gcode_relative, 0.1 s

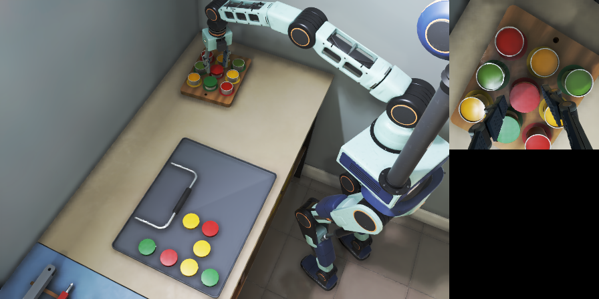R 719 167 853, 8 -2 -100, -24 -97 0, 62. Base. Camera -281 912 2072, 45 -35 -82, -62 -79 0

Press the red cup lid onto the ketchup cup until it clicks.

G91 G1 X4.1 Y-0.5 Z1.3
